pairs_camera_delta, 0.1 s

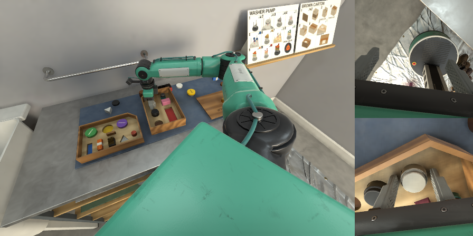R -145 -82 755, 1 64 77, -8 -77 64, 53. L -512 188 137, 1 64 77, 64 -59 49, 110. Base. Head -50 50. Camera 565, -1 -64 -77

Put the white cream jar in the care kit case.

R: position x=+0 y=+0 z=+1 rotation rx=+0.1 ry=-0.1 rz=+0.0 grip=+6 | L: position x=+0 y=+0 z=+0
